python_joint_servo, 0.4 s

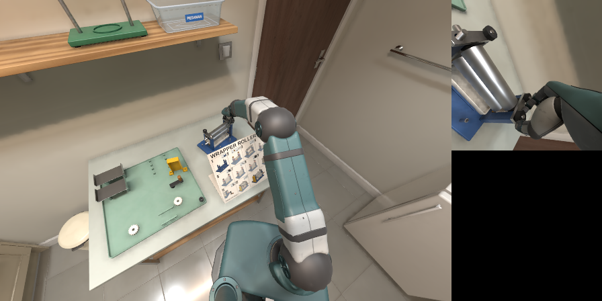R joints -26 51 74 12 -36, 722 311 160, 33 -24 -92, 59 81 0, 8, tips 15 31 124, 17 63 126, 6 44 68. Torso joints 660. Base. Camera 13 189 803, 59 13 -80, 21 -98 0
arm.servo_j([-0.449, 0.884, 1.298, 0.206, -0.630])
arm.gripper.move(0.008)
arm.move_thumb(0.015, 0.031, 0.124)
arm.move_index(0.017, 0.063, 0.126)
arm.move_middle(0.006, 0.044, 0.068)
torso.move(0.660)
base.move(0.000, 0.000, 0.000)

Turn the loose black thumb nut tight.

arm.servo_j([-0.414, 0.925, 1.181, 0.389, 0.047])
arm.gripper.move(0.000)
arm.move_thumb(0.018, 0.049, 0.118)
arm.move_index(0.018, 0.043, 0.118)
arm.move_middle(0.006, 0.044, 0.064)
